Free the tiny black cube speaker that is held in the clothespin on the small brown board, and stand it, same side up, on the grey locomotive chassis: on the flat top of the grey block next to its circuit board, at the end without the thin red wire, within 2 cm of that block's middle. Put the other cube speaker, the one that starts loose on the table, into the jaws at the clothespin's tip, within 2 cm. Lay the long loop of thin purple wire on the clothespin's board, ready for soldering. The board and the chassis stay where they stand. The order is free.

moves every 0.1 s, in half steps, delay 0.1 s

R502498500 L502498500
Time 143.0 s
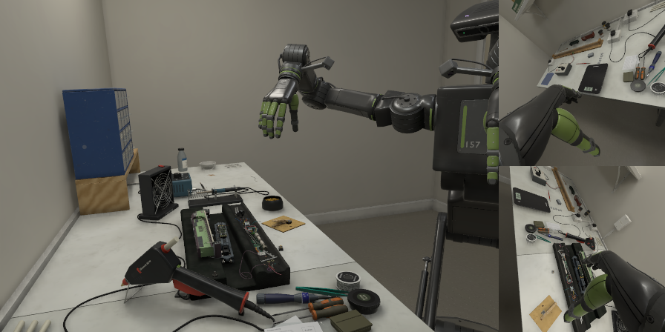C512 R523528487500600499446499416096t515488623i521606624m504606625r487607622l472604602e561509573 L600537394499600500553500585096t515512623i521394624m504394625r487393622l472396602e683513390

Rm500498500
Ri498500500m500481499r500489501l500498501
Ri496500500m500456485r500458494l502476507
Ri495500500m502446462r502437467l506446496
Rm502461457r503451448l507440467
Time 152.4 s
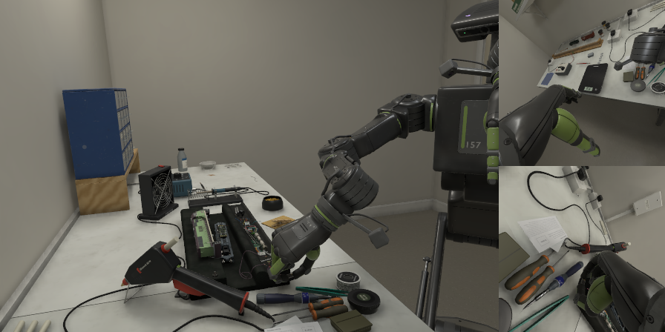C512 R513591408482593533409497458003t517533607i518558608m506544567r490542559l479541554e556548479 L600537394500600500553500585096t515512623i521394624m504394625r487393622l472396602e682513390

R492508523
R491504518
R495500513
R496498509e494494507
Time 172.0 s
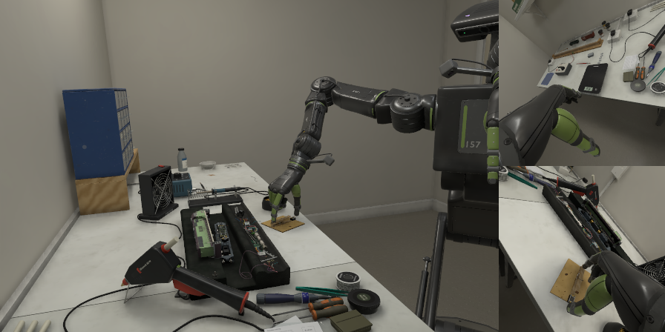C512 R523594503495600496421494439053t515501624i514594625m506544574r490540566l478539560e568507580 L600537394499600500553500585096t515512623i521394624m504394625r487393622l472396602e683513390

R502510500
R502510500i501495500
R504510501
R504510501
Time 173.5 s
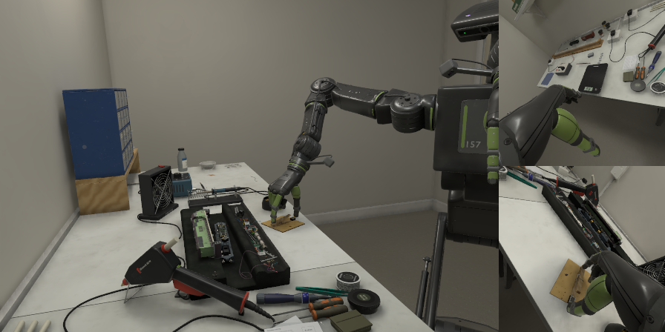C512 R522595503495600496421493439053t515501624i515593625m506544574r490540566l478539560e568508580 L600537394499600500553500585096t515512623i521394624m504394625r487393622l472396602e682513390

R505508503
R507508504502500499500
R507506504500500500500i501493500
R509504504498500501500
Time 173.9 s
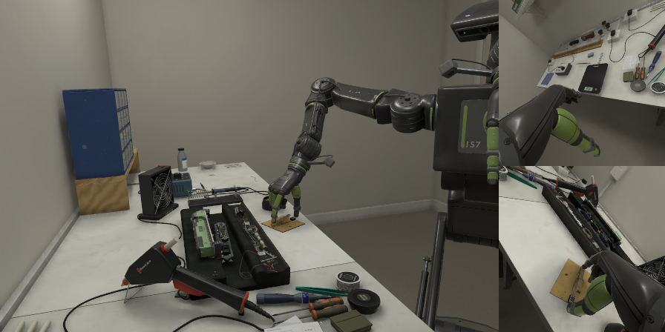C512 R523595503494600495421492439053t515501624i515593626m506544574r490540566l478539560e569508580 L600537394500600500553500585096t515512623i521394624m504394625r487393622l472396602e683513390

R507502504497500503500
R505502503497500505500
R505502503496500507500
R506502501496500507500
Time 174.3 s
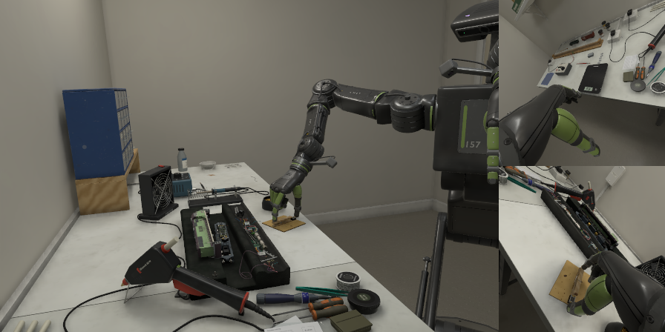C512 R523594504489599491422486439052t515501624i516591625m506544574r490540566l478539560e571509583 L600537394499600500553500585096t515512623i521394624m504394625r487393622l472396602e683513390

R504502501496502507500i500496501
R504502501497500505500
R504500501497500503500
Ri500498500
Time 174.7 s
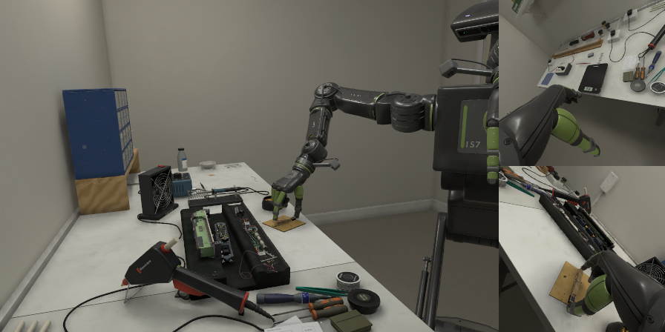C512 R523594504483598487423479440051t515501624i515590626m506544574r490540566l478539560e573512585 L600537394499600500553500585096t515512623i521394624m504394625r487393622l472396602e683513390

R502502500i500499500
hold
Ri500500499
R502504500500500500500i500501499
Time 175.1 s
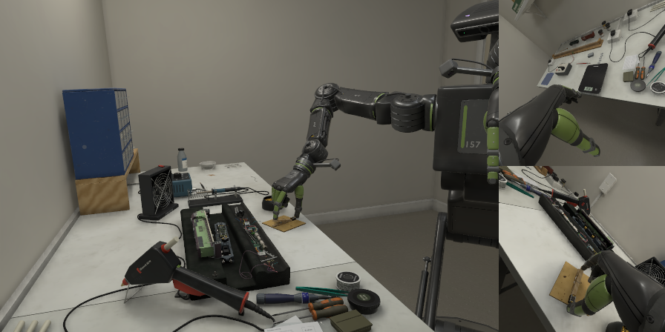C512 R523594504483598487423478441051t515501624i515590626m506544574r490540566l478539560e574513586 L600537394499600500553500585096t515512623i521394624m504394625r487393622l472396602e683513390

R502504500500500502500t500502500i500499500
R500504498500500502500i500499500
R499502498500500502500
R499502498500500500500
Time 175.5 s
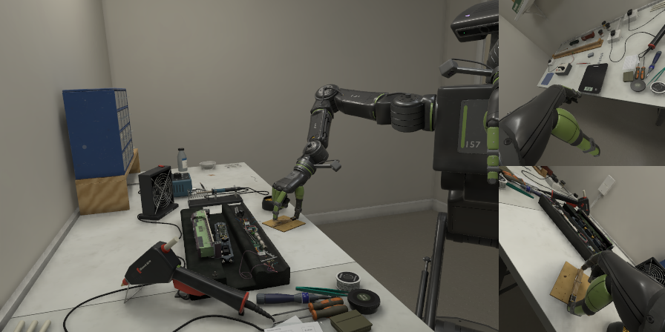C512 R523594504481597486423476441050t515502624i515591625m506544574r490540566l478539560e574514586 L600537394499600500553500585096t515512623i521394624m504394625r487393622l472396602e683513390

Ri500499501
hold
hold
hold
